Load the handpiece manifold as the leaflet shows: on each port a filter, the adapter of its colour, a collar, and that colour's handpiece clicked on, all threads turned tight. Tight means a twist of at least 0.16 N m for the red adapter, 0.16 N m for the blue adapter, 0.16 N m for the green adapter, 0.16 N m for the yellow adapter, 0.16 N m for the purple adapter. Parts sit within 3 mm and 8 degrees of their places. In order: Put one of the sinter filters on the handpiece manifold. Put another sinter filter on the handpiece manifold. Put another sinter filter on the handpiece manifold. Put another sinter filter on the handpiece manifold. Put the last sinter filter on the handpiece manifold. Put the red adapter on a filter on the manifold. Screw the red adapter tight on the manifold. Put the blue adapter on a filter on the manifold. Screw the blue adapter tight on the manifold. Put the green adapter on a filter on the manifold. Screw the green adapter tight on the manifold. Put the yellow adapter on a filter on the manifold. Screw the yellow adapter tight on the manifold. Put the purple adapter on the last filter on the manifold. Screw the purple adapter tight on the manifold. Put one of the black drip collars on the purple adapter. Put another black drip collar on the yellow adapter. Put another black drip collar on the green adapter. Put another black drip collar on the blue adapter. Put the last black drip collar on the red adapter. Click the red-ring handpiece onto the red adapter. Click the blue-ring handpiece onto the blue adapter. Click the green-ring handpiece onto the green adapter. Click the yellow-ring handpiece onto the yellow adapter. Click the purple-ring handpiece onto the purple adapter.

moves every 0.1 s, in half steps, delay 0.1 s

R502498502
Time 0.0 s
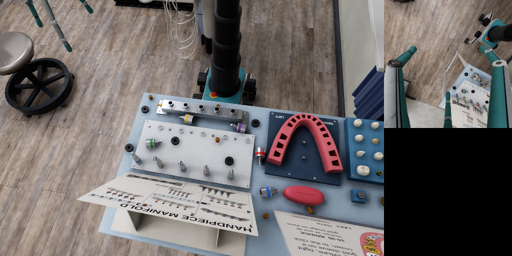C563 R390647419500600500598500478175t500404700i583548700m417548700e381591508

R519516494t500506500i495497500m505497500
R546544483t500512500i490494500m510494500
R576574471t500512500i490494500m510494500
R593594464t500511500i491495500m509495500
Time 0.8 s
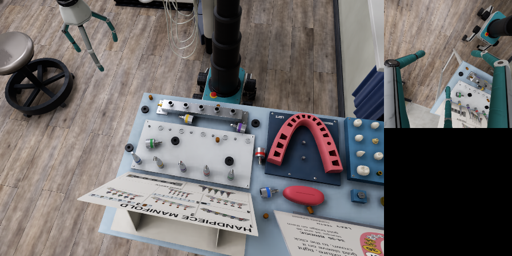C563 R412670409500600501598500478132t500428700i563537700m437537700e381598497

R604608459t500511500i491494500m509494500
R604608459498500500500t500511500i490494500m510494500e522564426
R604606457t500511500i490495500m510495500
R604606459t500511500i490494500m510494500
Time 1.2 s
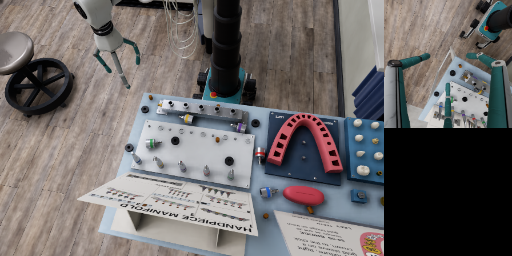C563 R430690402500600501597500478104t500442700i551529700m449529700e384611482

R587600467t500512500i490494500m510494500
R563590478t500512500i490494500m510494500
R535564489t500512500i490494500m510494500
R516534497t500512500i489494500m511494500
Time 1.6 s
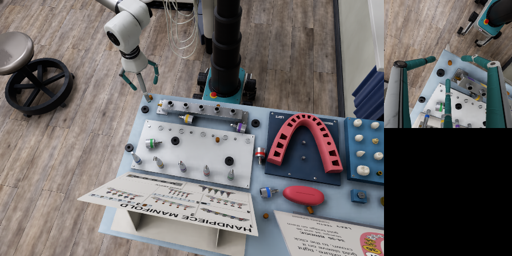C563 R444708396500600501598500478074t500458700i539522700m461522700e391623470

Rt500512500i489494500m511494500
Rt500513500i489494500m511494500
Rt500513500i489494500m511494500
Rt500506500i489494500m511494500
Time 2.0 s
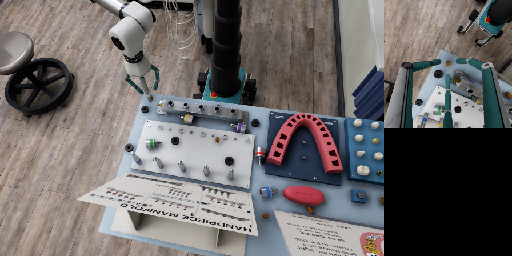C563 R445711395500600500597500478047t500472700i527516700m473516700e392625469

Rt500506500i495497500m505497500
Ri495497500m505497500
Rt500509498i491495497m509495497
Rt500501500i498499500m502499500
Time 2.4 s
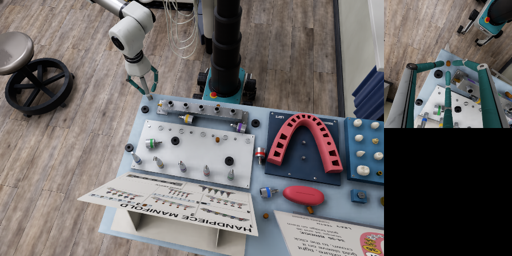C563 R445711395500600500598500478024t500482700i516510700m484510700e392625469

Rt500499500i501500500m499500500
hold
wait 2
R504496501
R504494501
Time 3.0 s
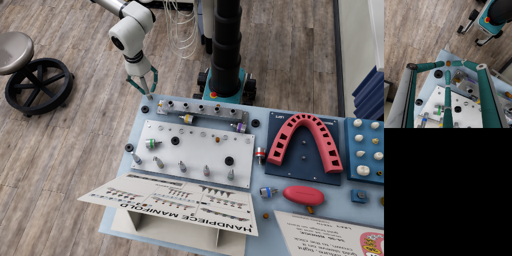C563 R445711395500600500597500478022t500483699i515509699m485509699e392625469

hold
hold
hold
R502510502
R502520502
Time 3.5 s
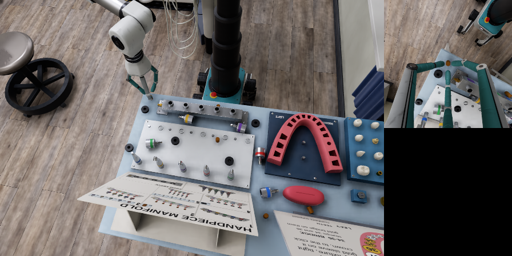C563 R445710395500600500597500478022t500483699i515509699m485509699e392625469

R502530502
R502526502
R502518502
hold
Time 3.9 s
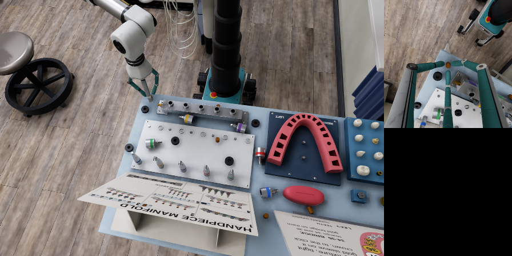C563 R445715395500600500597500478022t500483699i515509699m485509699e393627469

hold
hold
Rt500505500i496498500m504498500
hold
Rt500505500i496498500m504498500
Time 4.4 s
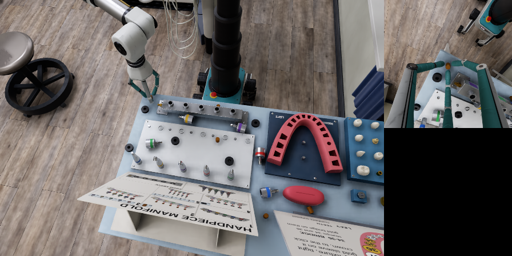C563 R445716395500600500598500478021t500483699i515509699m485509699e393627469

Rt500505500i496498500m504498500
Rt500505500i496498500m504498500
Rt500501500i499499500m501499500
Rt500504498i494496497m506496497
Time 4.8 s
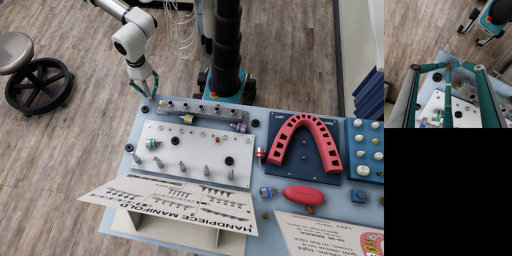C563 R445716395500600500598500478011t500489700i511507700m489506700e393627469

Rt500507497i491494496m509494496
Rm509495496
Ri492495497
hold
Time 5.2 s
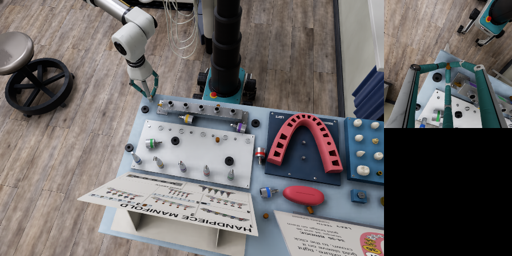C563 R445716395500600500597500478009t500490699i510506699m490506699e393627469

hold
R502484502
R504470501
R517448495
